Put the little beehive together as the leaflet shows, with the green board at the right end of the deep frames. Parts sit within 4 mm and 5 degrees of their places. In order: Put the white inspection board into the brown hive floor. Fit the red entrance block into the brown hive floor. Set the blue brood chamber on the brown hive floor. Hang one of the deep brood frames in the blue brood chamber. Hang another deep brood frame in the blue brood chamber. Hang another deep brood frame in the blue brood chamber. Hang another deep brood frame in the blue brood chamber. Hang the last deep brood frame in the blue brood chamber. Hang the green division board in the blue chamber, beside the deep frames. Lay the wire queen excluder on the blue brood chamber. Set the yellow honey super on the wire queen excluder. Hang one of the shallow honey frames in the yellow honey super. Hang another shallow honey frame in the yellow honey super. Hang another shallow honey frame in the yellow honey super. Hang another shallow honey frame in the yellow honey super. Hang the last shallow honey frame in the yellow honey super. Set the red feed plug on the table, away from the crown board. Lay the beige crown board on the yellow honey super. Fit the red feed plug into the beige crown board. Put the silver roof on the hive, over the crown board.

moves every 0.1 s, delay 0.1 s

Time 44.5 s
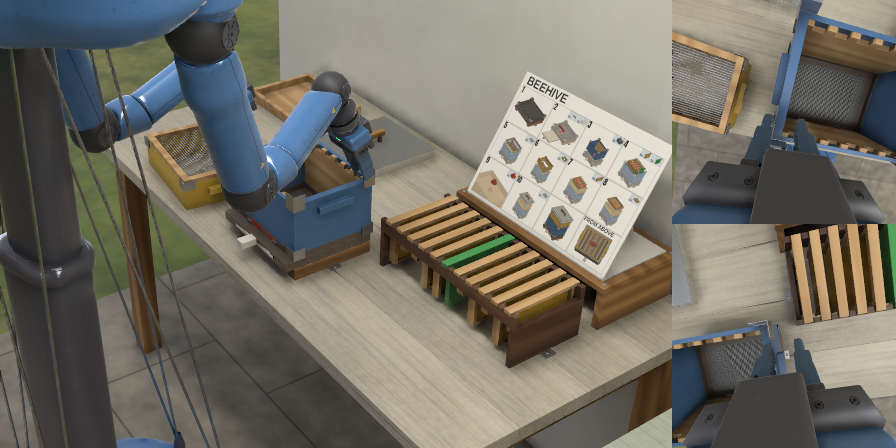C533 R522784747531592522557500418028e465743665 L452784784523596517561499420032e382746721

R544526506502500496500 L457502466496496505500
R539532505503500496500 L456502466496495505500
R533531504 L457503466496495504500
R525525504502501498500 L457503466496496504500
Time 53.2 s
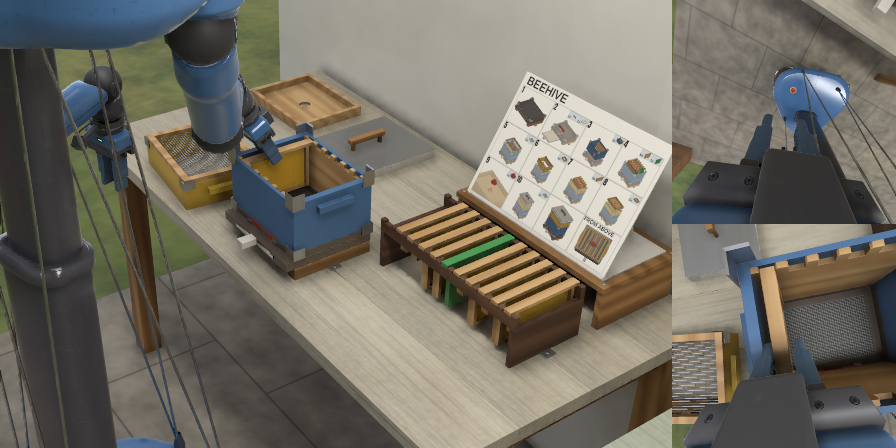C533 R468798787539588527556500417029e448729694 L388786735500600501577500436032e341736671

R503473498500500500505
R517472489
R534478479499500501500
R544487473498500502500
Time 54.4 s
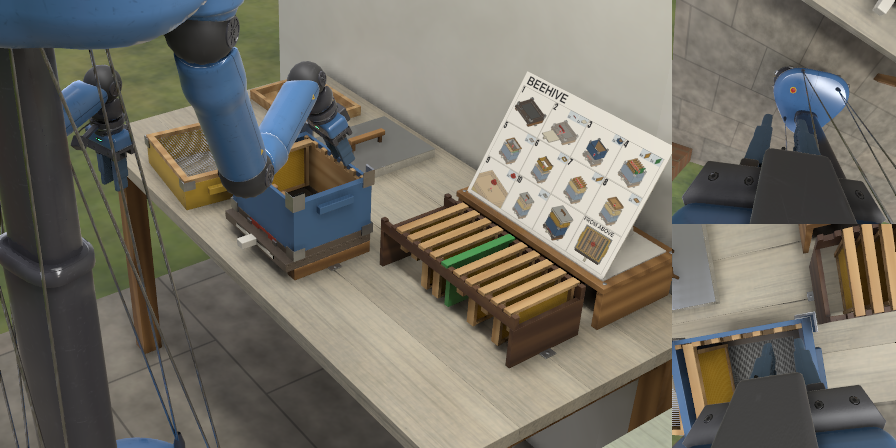C533 R511784760534591524556500417028e463741672 L388786735500600501577500436032e341736671

R547504471
R546510472499500501500
R545515473498500501500
R544519473499501501500
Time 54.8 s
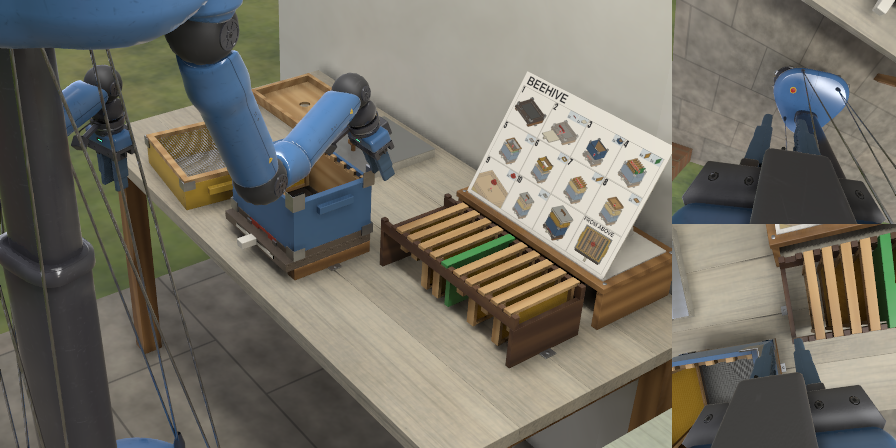C533 R532786747531592522557500418028e470741667 L388786735500600501577500436032e341736671

R543521473499501501500
R543522473499500501500
R542521474499500501500
R537518477499500501500
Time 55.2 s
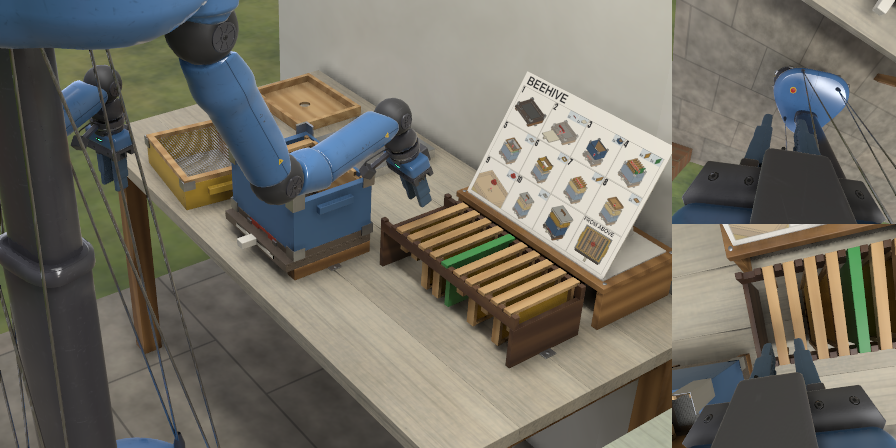C533 R551795734529594520556500417028e478740666 L388786735500600501577500436032e341736671

R529515482499500501500
R516508490
hold
hold
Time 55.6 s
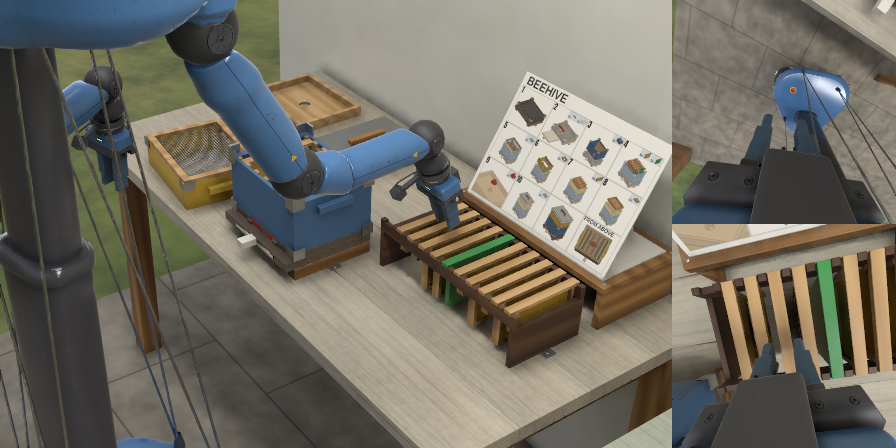C533 R563802726527594519556500417028e485737666 L388786735500600501577500436032e341736671

R499499500
R500502500
R501513500
R501524500
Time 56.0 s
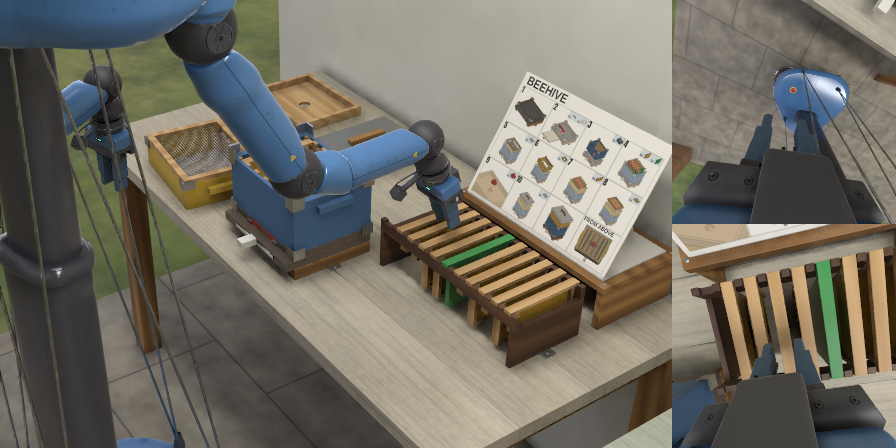C533 R563802726528594519556500417028e485737666 L388786735500600501577500436032e341736671

R500527500
R499523500
R499513500
hold
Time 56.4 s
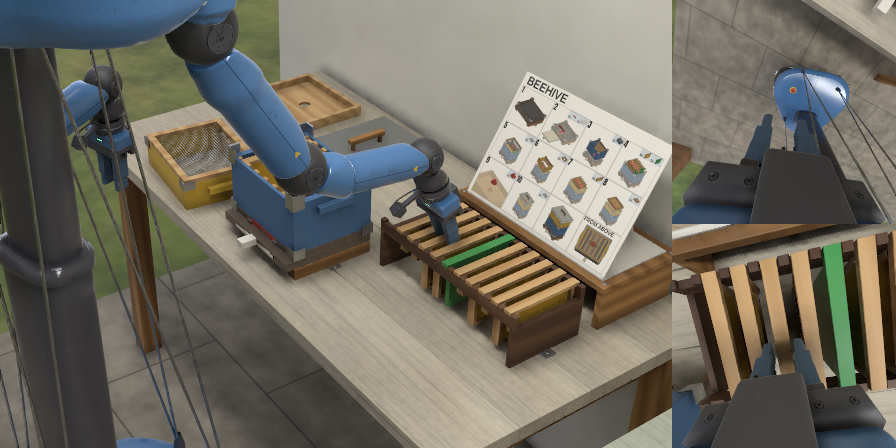C533 R564813726528594519556500417028e487735667 L388786735500600501577500436032e341736671

hold
R500500500500500500472
hold
hold
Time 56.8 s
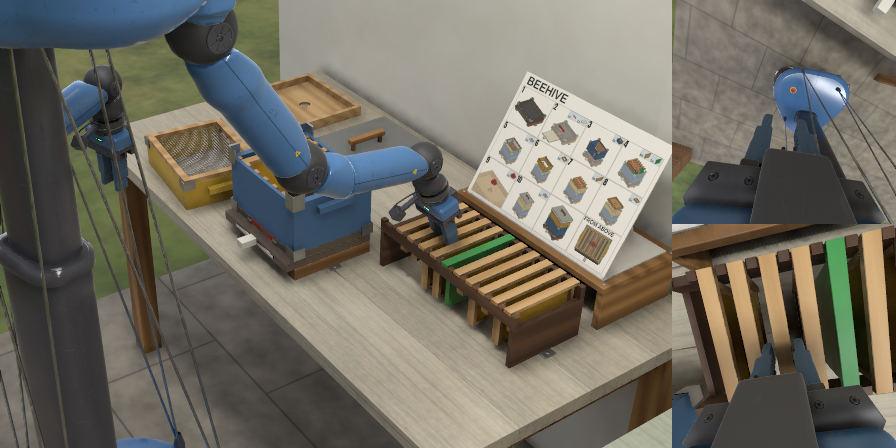C533 R563814726528594519556500417028e487735668 L388786735500600501577500436032e341736671

hold
R500497500
R500485500
R500471500
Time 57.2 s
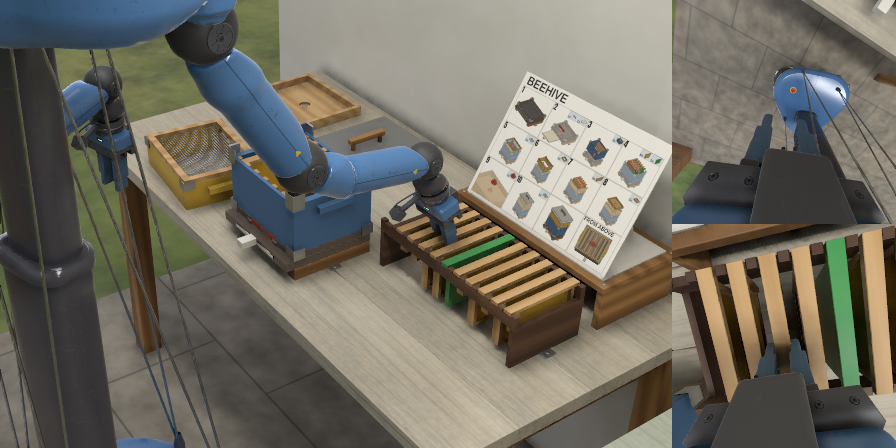C533 R564814726528594519556500417019e487735668 L388786735500600501577500436032e341736671

R500459500
R500450500
R500447500
R498448502
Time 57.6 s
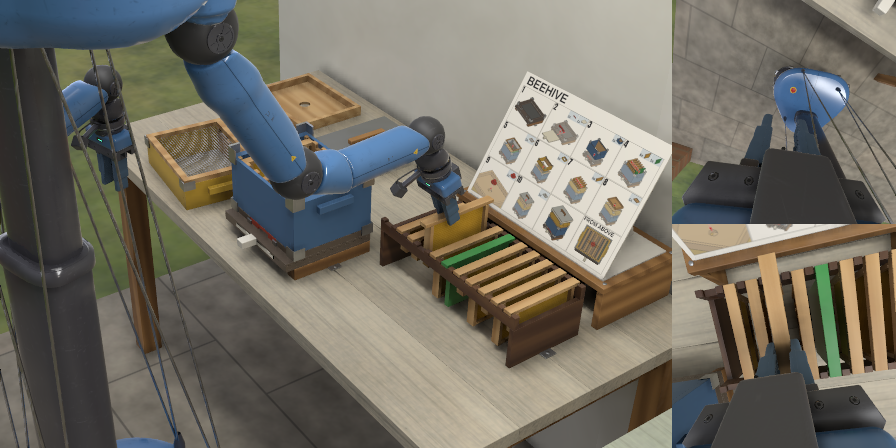C533 R564797726528594519556500417019e485737665 L388786735500600501577500436032e341736671

R487455508
R474462515
R464469521
R459474524
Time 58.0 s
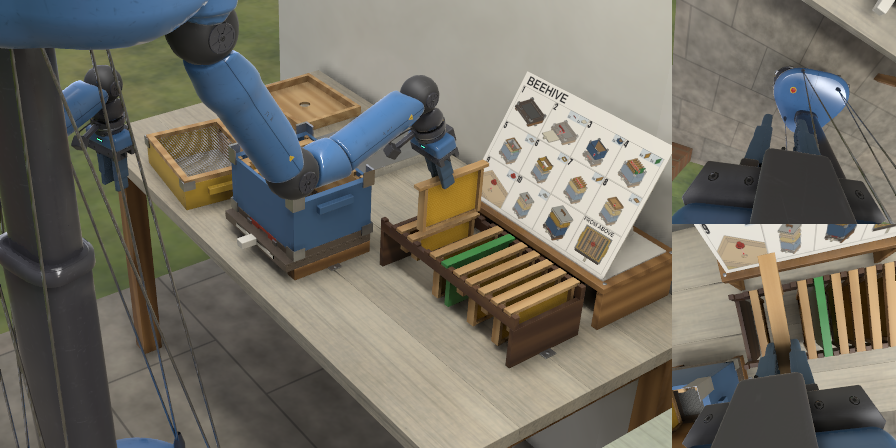C533 R558777729528594519556500417019e482738667 L388786735500600501577500436032e341736671

R457477524
R457478523
R457478523
R457479524
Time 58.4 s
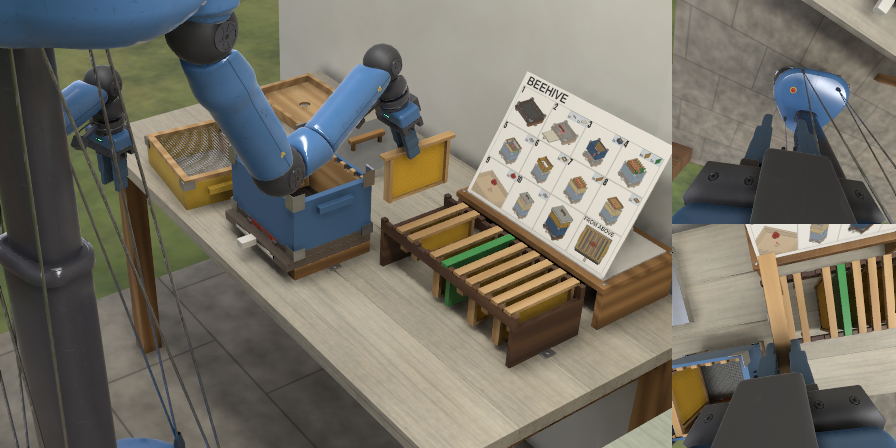C533 R540766740528594519556500417019e476738670 L388786735500600501577500436032e341736671

R456483525
R454489526
R454494526
R453498525
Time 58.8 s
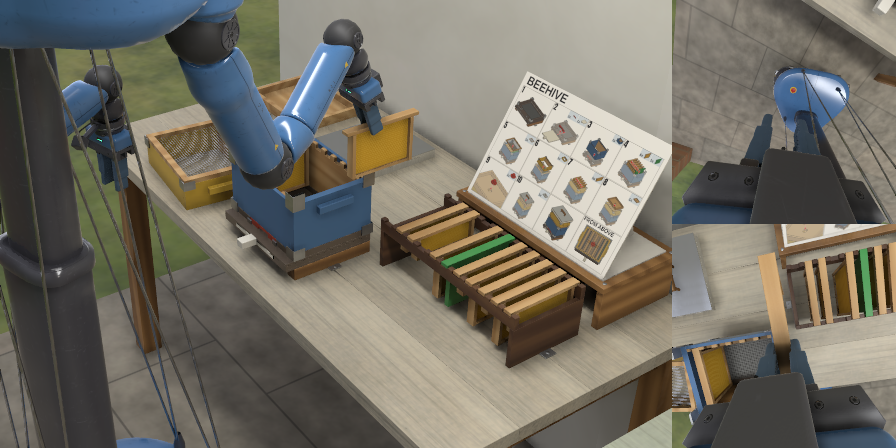C533 R520759751528594519556500417019e470737676 L388786735500600501577500436032e341736671

R453501525
R454504525
R454507525
R454508525
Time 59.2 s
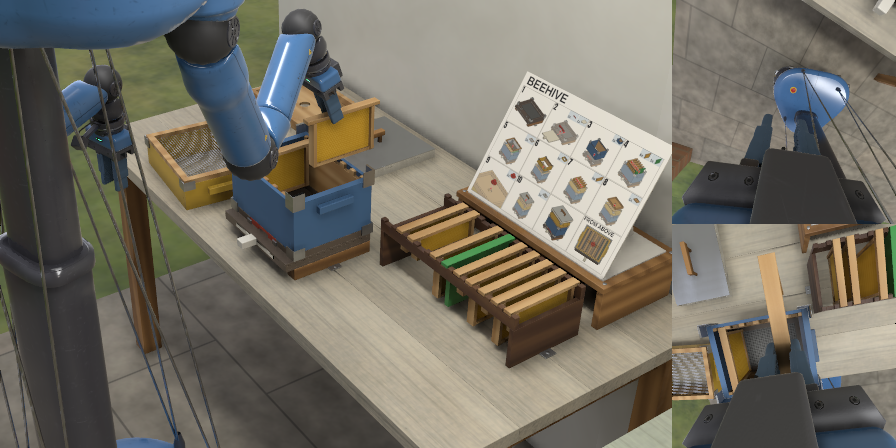C533 R500759763528594519556500417019e463736682 L388786735500600501577500436032e341736671

R454508525
R454508524
R461508521
R470507516
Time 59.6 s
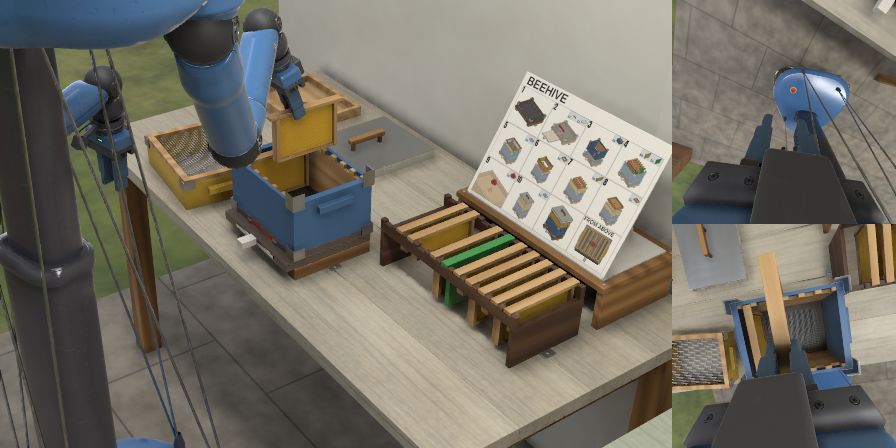C533 R480763774528594519556500417019e456733688 L388786735500600501577500436032e341736671

R484504509
R495501502
hold
hold
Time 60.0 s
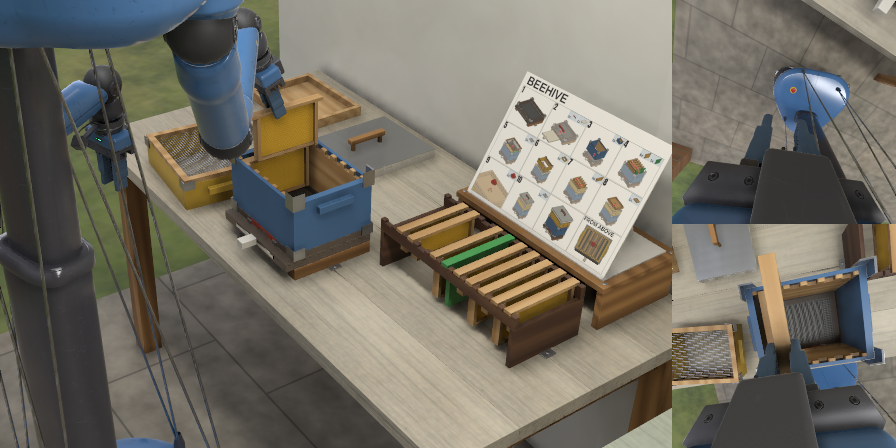C533 R472765779528594519556500417019e452731691 L388786735500600501577500436032e341736671

hold
hold
R500512500
R500525500500500499500
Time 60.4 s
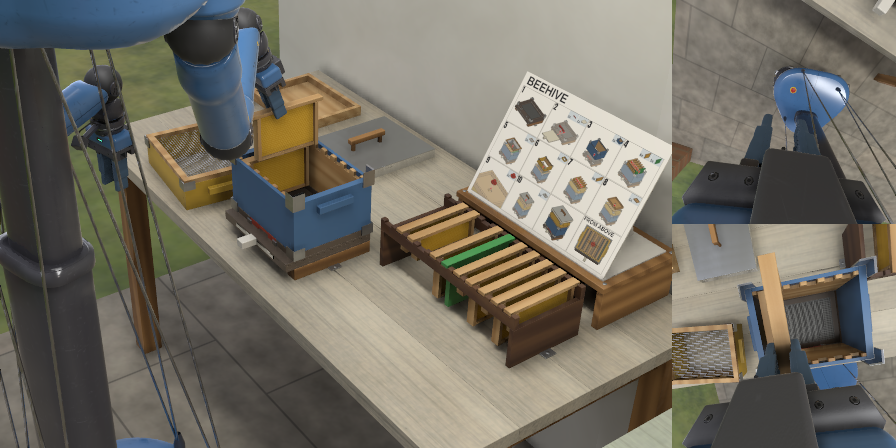C533 R472765779528594519556500417019e452731691 L388786735500600501577500436032e341736671

R500536500
R499543500
R499544499
R499541499
